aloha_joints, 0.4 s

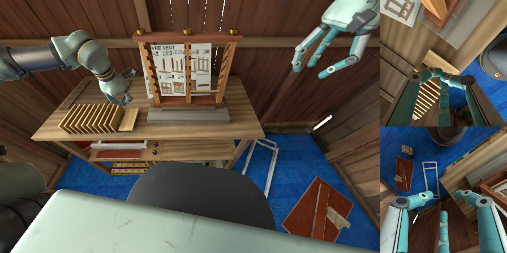R joints 131 40 -107 86 -106 129 143, 485 -259 385, 0 -1 -100, 82 58 -1, 49, tips 0 -33 147, 28 16 147, -28 16 147. L joints 116 64 -115 113 -120 93 -85, 482 363 178, 23 4 -97, -25 -96 -10, 3, tips 0 0 143, 12 -4 145, -13 -6 147. Torso joints 294. Base. Camera 99 12 561, 60 10 -80, 16 -99 0
[2.033, 1.119, -2.004, 1.981, -2.087, 1.615, -1.478, 0.02, 0.000, 0.000, 0.143, 0.012, -0.004, 0.145, -0.013, -0.006, 0.147, 2.291, 0.690, -1.875, 1.492, -1.852, 2.246, 2.493, 0.34, 0.000, -0.033, 0.147, 0.028, 0.016, 0.147, -0.028, 0.016, 0.147, 0.294, 0.000, 0.000, 0.000]

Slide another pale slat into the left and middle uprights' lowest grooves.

[2.013, 1.123, -2.005, 1.948, -2.075, 1.609, -1.467, 0.01, 0.000, 0.004, 0.144, 0.011, -0.007, 0.146, -0.011, -0.006, 0.147, 2.291, 0.690, -1.875, 1.493, -1.852, 2.246, 2.494, 0.34, 0.000, -0.033, 0.147, 0.029, 0.015, 0.147, -0.028, 0.015, 0.147, 0.294, 0.000, 0.000, 0.000]
